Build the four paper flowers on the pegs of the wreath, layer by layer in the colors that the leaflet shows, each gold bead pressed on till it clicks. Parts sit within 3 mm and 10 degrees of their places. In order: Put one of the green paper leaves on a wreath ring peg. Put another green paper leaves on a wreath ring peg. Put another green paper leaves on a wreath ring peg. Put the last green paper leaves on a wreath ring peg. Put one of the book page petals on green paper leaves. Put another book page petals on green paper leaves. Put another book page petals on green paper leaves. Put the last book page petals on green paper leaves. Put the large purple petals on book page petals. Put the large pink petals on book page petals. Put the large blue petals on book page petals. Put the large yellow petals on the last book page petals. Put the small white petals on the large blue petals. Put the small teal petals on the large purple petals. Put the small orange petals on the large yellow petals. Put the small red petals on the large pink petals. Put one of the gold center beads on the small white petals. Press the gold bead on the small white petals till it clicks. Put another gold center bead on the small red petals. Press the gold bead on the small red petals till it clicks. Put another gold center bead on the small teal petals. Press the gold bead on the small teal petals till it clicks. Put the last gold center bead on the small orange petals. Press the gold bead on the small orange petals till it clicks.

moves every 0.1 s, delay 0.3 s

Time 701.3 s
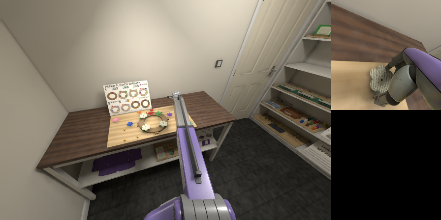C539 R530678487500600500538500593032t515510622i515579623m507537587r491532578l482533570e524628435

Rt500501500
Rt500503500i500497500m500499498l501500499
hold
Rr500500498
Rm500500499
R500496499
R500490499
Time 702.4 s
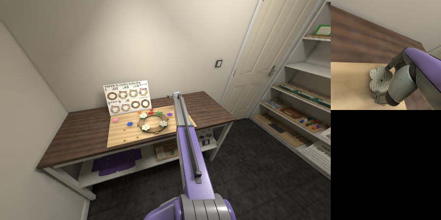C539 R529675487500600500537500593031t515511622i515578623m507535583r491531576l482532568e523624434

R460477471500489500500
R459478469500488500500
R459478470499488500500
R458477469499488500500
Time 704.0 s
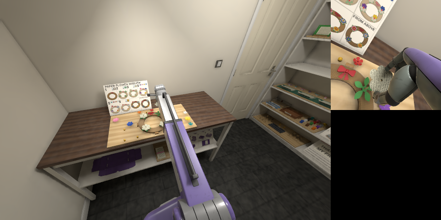C539 R483647455500600500494500600031t515511622i515578623m507535583r491531576l482532568e494601403

hold
R502499499
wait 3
R501504500
R501511500
R501521499499500500500
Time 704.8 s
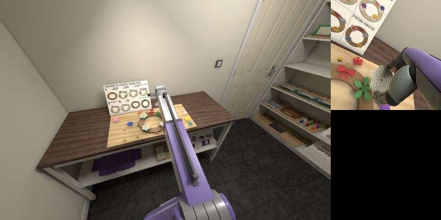C539 R483647454500600500494500600031t515511622i515578623m507535583r491531576l482532568e495601403

R501528499
R501533499499500501500
R501532499
R501523499
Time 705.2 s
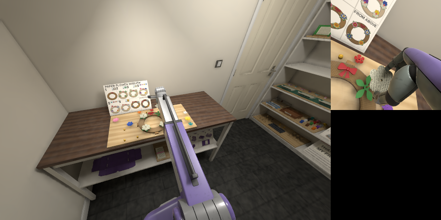C539 R483655455500600499494501600031t515511622i515578623m507535583r491531576l482532568e495607403

R501512499
R501505499
R501503499
R501503499
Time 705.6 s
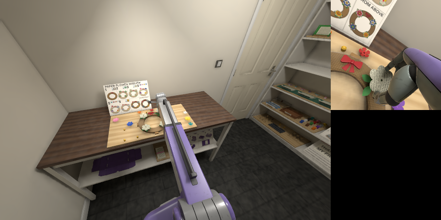C539 R483665454499600499494501600031t515511622i515578623m507535583r491531576l482532568e495616403

R500503499
hold
hold
R501499500
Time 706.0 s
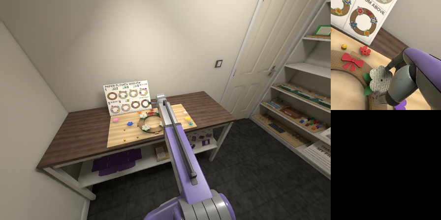C539 R483667454499600499494501600031t515511622i515578623m507535583r491531576l482532568e495617403

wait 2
R501506499t500501500i500498500r500500499
R501512499t501500500i500499500r500500499
R501512499t500499500i500501500r499500500
R501507499r499500500
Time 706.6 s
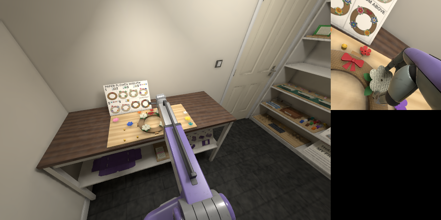C539 R483667455499600499494501600031t515511622i515579623m507535583r491531576l482532568e495618403

R500503499t500499500i500502500r500500499
Rt500498500i500502500r501500500
Rt500495500i500505500
R501498499t500496500i500507500m500501502r500500501l500500501
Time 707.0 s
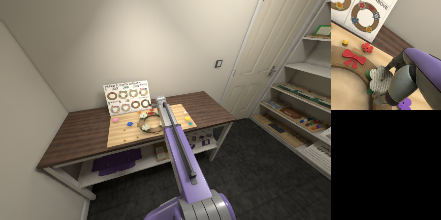C539 R483672454499600499494501600033t515510622i515580623m507535583r491531576l482532568e495622403

R501493500t500499500m500501503l500500502
R501489500t500502500
R501491499r500500501
Rl500501502
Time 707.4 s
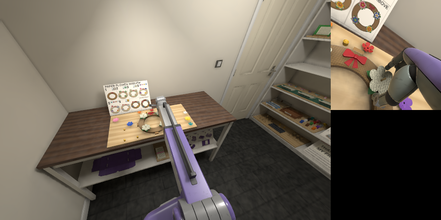C539 R483671454499600499494501600040t515505623i515586623m507536584r492531577l482532568e495621403

hold
hold
Ri500499500
R501495500t500502499i500497500
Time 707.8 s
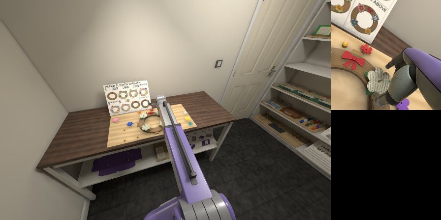C539 R483669454499600499494501600039t515508623i515588622m507536586r492531578l482532570e495619403

R501489500t500503499i500496500
R506485499500498500500
R513485499500493500500t500499500i500497500
R522492499501487500500t500501500i499500500
R530502499501483500500
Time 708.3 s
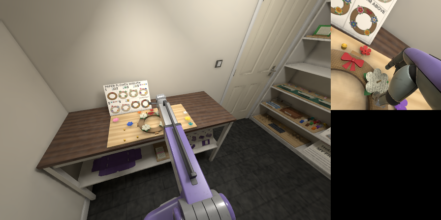C539 R484665454499600499494501600035t516510622i515584623m507536586r492531578l482533571e496617403

R534510499501481500500i500501500
R535512499500480500500
R533512499500481500500
R529510499500483500500
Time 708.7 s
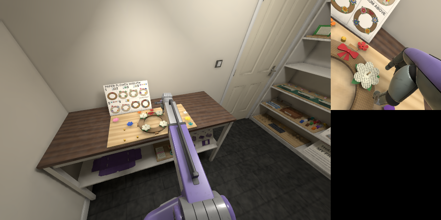C539 R495666454500600500472500596034t515511622i515584623m507536586r492531578l482533571e510617404

R524508499501486500500
R517505499500491500500
R510503499500495500500
hold
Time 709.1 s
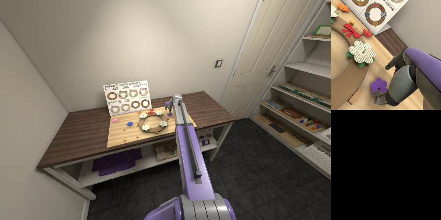C539 R506670454500600500450500586033t515511622i515584623m507536586r492531578l482533571e524621407

hold
hold
hold
hold
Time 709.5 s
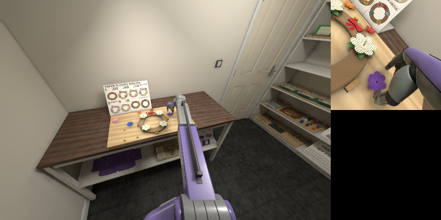C539 R509671454500600500446500584033t515511622i515584623m507536586r492531578l482533571e527622407

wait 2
R500505500
R500511500
R500513499
R500512499
R500509499
R500506500
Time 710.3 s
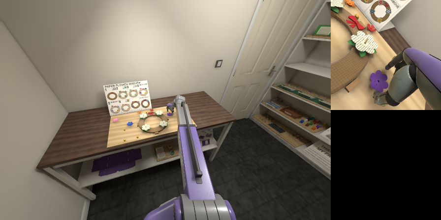C539 R509675454500600500446500584033t515511622i515584623m507536586r492531578l482533571e527625408

R500503499
hold
hold
hold
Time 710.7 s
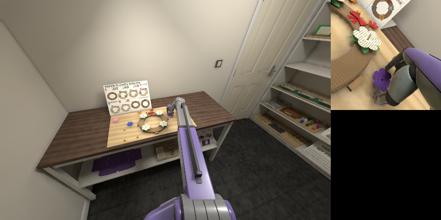C539 R509678454500600500446500584033t515511622i515584623m507536586r492531578l482533571e527628408

Rt500502500i500492500
Rt500504500i500491500
Ri500492500
Ri500494500
Rt500502500
Rt500502500
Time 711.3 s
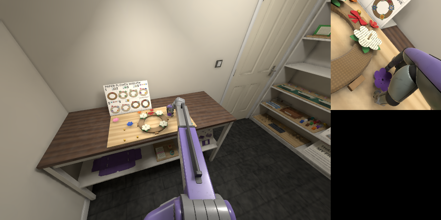C539 R508678454500600500446500584027t515514622i515576623m507536586r492531578l482533571e527628407

Rt500503500i500497500
Rt500504500
Rt500502500i500501500r500500499l501500500
Ri500501500m500500499r500499498l501500499
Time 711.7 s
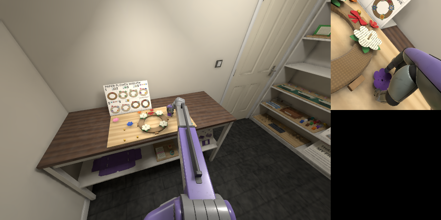C539 R508678454500600500446500584023t515516622i515572623m507536586r492531578l482533571e527628407

Rt500501500m500499498r500499497l501499498
Rt500502500i500498500
Rr500500497
Rm500500499
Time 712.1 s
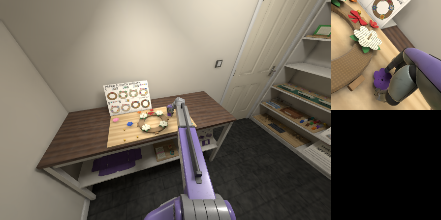C539 R508678454500600500446500584023t515517622i515573623m507536586r492531578l482532570e527628407

hold
R501498500l501500500
R501493499
R499486498500499500500
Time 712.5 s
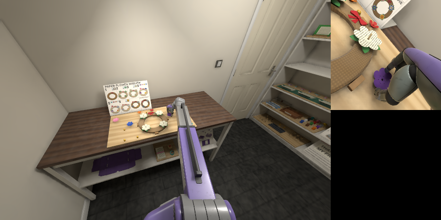C539 R508678454500600500446500584022t515517622i515573623m507535584r492531575l482531568e527628407

R494477493500497500500
R487472487500495500500
R476473477500492500500
R467479469500490500500
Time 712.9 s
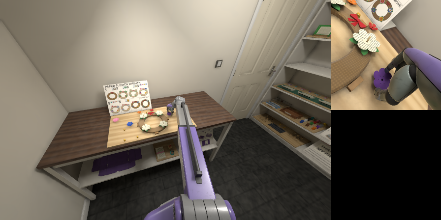C539 R508673453500600500444500583022t515517622i515573623m507535584r492531575l482531568e527623407

R463483465500488500500
R461486463499487500500
R461488464499486501500t500502500
R461488463500486501500
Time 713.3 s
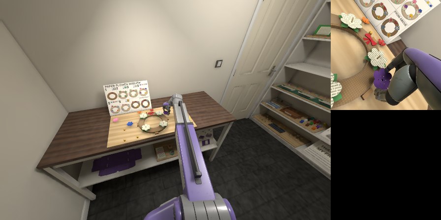C539 R495664442501600501434500575022t515517622i515573623m507535584r492531575l482531568e518616398

R461488463500487501500
R461487463499487500500
R461488463499486500500
R462488464499487501500
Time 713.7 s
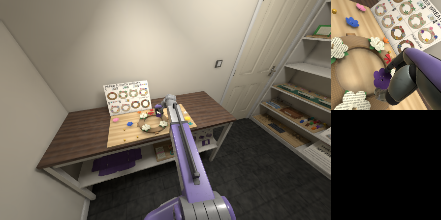C539 R479659427500600501421500561022t515517622i515573623m507535584r492531575l482531568e508612388

R465489467499488501500
R470490472500490501500
R479493480500492501500
R487495487499495500500
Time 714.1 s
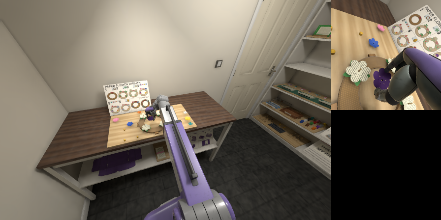C539 R464655413501600500411500546023t515517622i515574623m507535584r492531575l482531568e497608379

R494497493499498500500
hold
hold
hold
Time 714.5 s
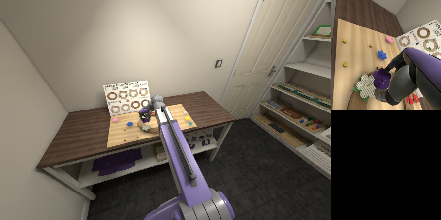C539 R457653407501600500408501539023t515517622i515574623m507535584r492531575l482531568e492606376

hold
hold
R501500500
hold
R501499500
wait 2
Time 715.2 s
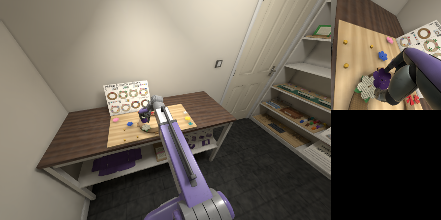C539 R457653407500600500408500539023t515517622i515574623m507535584r492531575l482531568e492607376

hold
R501507500499499501500
R502515500498499501500
R502524501497500500500
R502527500497500500500
R501522500
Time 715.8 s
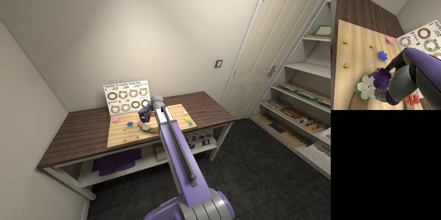C539 R457655407500600499408500538023t515517622i515574623m507535584r492531575l482531568e492609377

R501512500
R501506500
R501503499
R501503499
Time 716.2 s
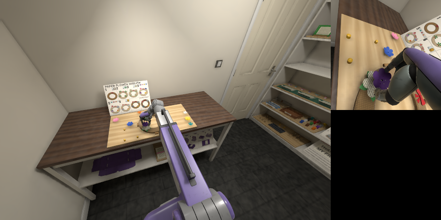C539 R457664407500600496407501538023t515517622i515574623m507535584r492531575l482531568e492616378

R501503500
hold
hold
hold
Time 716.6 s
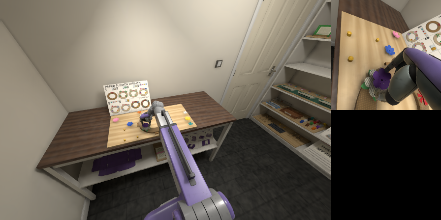C539 R457666407500600496407501538023t515517622i515574623m507535584r492531575l482531568e492618378

R500502499t500501500i500499500
R500505499t500501500i500499500r500500501l499500500
R501505499t500499500i500501500r500500501l500500501
R501504500r500500499l501500500
Rt500498500i500501500r500500499l501500500
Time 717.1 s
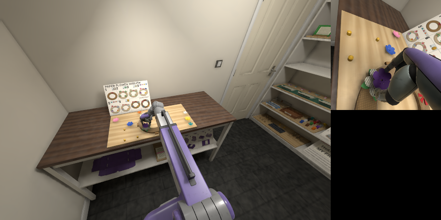C539 R457667407500600496407501538023t515516622i515574623m507535584r492531575l482531568e492619378

Rt500498500i500502500
Rt500495500i500506500
Rt500495500i500508500m500500502r500500501l500501502
Rt500497500m500501502r500500502
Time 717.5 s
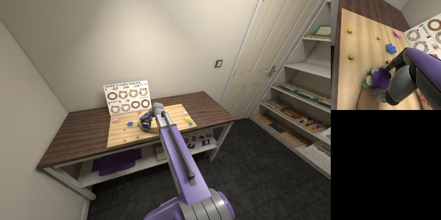C539 R457669407500600496408501538025t515515622i515575623m507535584r492531575l482531568e492620378

Rm500501502l500501502
R501495499t500501500l500501502
R500489499m499500501
R494484502500502500500
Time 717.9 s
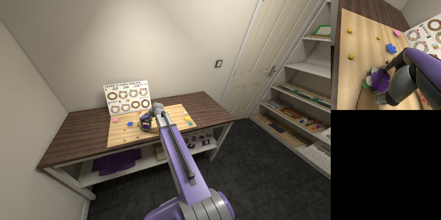C539 R457669407500600496407501538034t515511622i515583623m507536585r492531577l482532569e492620378

R485482506500504500500r499500500
R472486511500506500500
R461495514501508500500
R454503517501510500500
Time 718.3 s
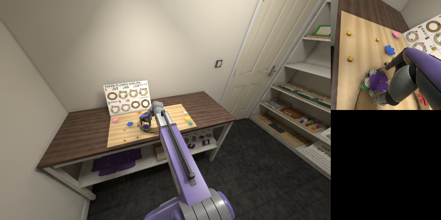C539 R455665408500600496408501540033t515511622i515583623m506536586r492531578l482532570e490615379

R452506517501511500500
R452506517501511500500
R452506517502511500500
R452506518502511500500
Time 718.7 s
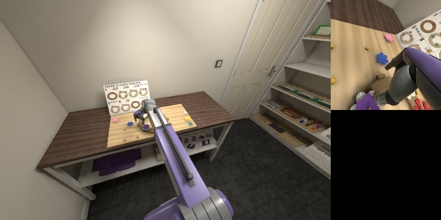C539 R439663414500600496414502550033t515511622i515583623m506536587r491531578l481532570e473615383

R453505517502511501500
R452505517502511501500
R452506517502511500500
R452506518501511500500
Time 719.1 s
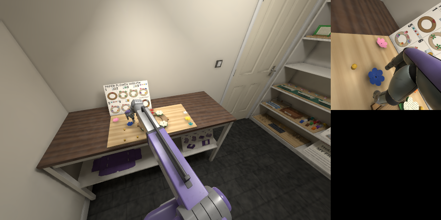C539 R419666422500600497422502563033t515511622i515583623m506536587r491531578l481532570e454617387

R453506517501511500500
R457505516502510500500
R463504513502509501500
R472503510501507501500
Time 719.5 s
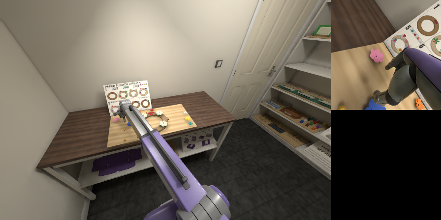C539 R400669429500600498433502574033t515511622i515583623m506536587r491531578l481532570e434619392

R481502506501504500500
R491500504501502500500
hold
hold
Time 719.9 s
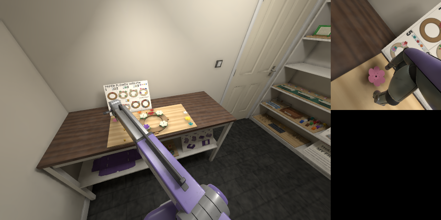C539 R385671434500600499442501581033t515511622i515583623m506536587r491531578l481532570e420621395

R501499499
hold
R501501499
R502505500
R502510500
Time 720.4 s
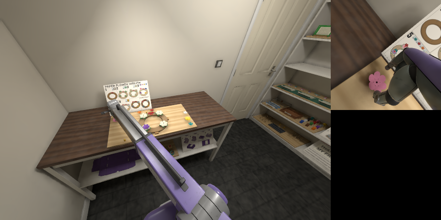C539 R384671435500600500443500582033t515511622i515583623m506536587r491531578l481532570e419621395

R501512500
R501511499
R501508499
R501506499
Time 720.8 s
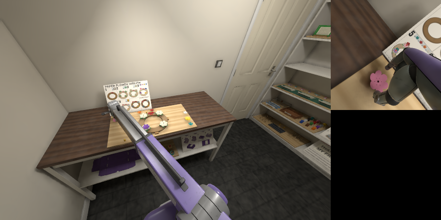C539 R384675435500600500443500582033t515511622i515583623m506536587r491531578l481532570e419625395

R501502500
hold
hold
hold
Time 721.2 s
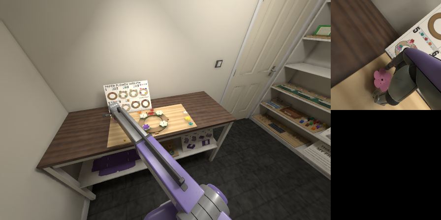C539 R384678435500600500443500582033t515511622i515583623m506536587r491531578l481532570e419628395

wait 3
R501498499
hold
hold
Ri500501500
Rt500504500i500498500
Rt500505500i500497500
Ri500496500
Ri500496500
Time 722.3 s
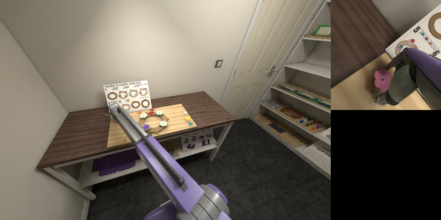C539 R384678435500600500443500582032t515512622i515583623m506536587r491531578l481532570e419627395

Ri500496500
Rt500501500i500495500
Rt500502500
Ri500495500
Rt500499499i500499500
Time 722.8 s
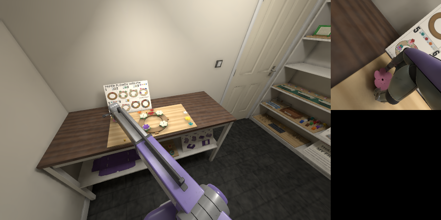C539 R384678435500600500443500582025t515517623i516577623m506536586r491531578l481532570e419627395

Rt500500499i500498500m500500499r500500498l501500499
Rt500503499i500497500m500499498l501500498
Rr500500497
Rm500499498
